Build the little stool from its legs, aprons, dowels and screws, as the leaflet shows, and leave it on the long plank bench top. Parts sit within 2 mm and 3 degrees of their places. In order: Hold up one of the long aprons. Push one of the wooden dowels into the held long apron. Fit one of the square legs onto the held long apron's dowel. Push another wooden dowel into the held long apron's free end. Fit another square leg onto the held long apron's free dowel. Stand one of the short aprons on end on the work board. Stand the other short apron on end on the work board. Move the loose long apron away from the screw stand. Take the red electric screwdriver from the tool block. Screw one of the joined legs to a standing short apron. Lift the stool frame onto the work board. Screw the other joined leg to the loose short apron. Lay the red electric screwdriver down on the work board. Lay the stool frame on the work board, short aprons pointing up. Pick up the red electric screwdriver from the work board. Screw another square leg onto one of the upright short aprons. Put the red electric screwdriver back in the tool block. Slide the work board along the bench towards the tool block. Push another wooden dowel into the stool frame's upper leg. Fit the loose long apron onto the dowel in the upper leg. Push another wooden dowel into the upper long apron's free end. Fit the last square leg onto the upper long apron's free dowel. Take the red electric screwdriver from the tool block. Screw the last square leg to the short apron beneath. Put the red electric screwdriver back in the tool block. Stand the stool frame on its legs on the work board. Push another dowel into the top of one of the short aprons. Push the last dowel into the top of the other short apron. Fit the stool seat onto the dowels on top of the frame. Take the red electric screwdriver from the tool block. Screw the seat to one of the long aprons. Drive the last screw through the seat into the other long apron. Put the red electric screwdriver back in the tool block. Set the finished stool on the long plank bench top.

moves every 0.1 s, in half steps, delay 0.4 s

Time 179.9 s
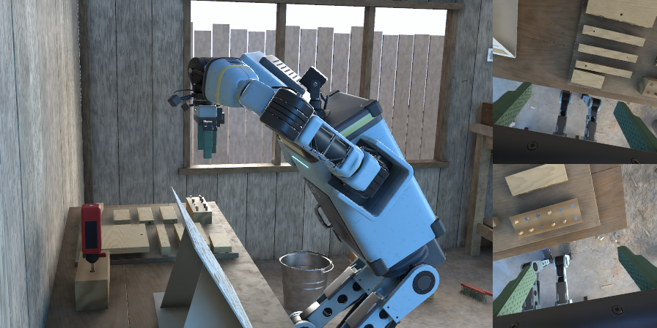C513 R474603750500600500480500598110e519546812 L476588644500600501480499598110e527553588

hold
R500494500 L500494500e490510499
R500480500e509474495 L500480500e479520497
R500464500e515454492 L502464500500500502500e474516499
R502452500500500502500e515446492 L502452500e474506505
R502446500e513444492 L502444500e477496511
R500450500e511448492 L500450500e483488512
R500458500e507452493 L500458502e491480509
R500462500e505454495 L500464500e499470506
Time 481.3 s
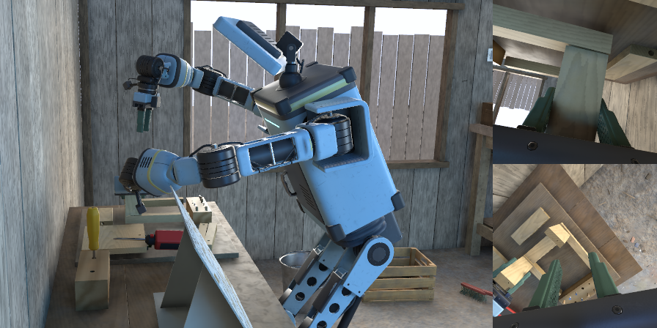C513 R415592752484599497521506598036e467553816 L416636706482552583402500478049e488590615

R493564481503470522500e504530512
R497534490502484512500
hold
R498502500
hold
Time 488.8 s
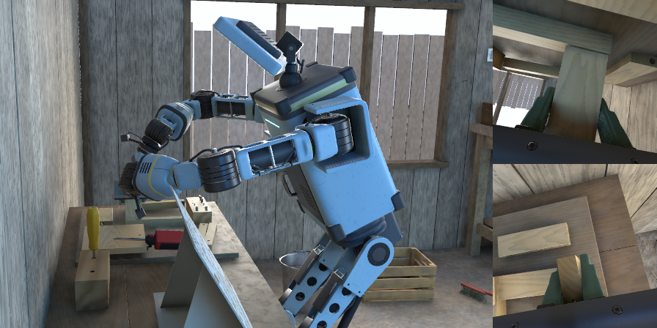C513 R402636742449585487475500597015e464574816 L416639706483552584402500480059e488593617

L509474459
L510470452
L509472459e514478466
L506470467
L505470475498502500478
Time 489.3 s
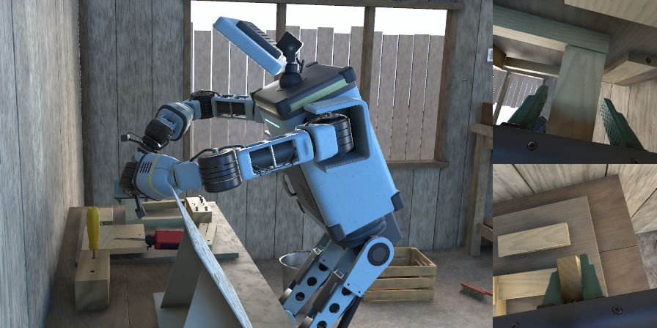C513 R402636742449585487475500597015e464574817 L417636701482551584402500479069e489591612

R502504500500500502500 L504466485498502502500
R504502499499500504500 L503458494497502504500
R504502501499500506500 L504438497491504511500
R504502499 L506422503484508518500e501426492
R502502500500498502500 L517436510472514530500e503416494
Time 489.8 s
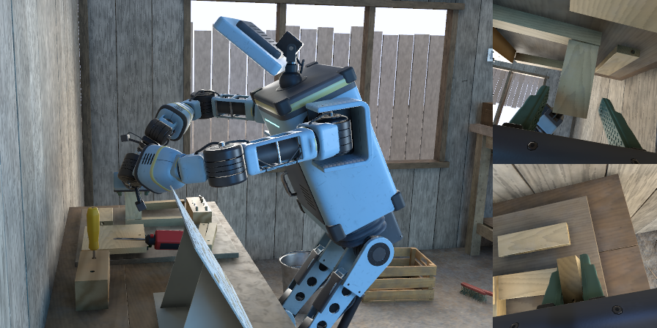C513 R402636742449585487475500597015e464574817 L419628693483552584402500480060e492587606

R502502500500498502500 L526464515463518537500e504418499
L530490516459520540500e501426508
L530498516457522540500e502420516
L532506516455526538500
L532504516454526536500
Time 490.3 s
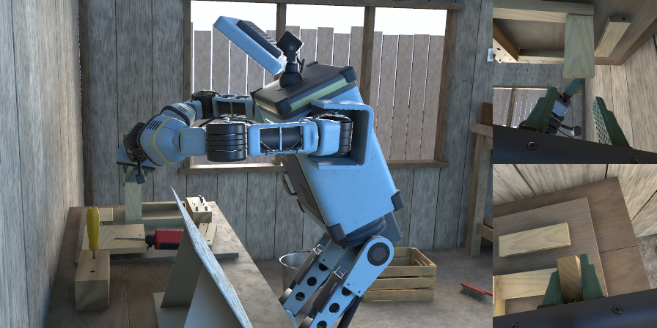C513 R403636742446583486475500597015e465574818 L423612695478563574403475492047e493568603

L532506516454528532500
L532504516454530530500
L532502516453530526500e502430558
L532502516451530525500
L532502514448532521500
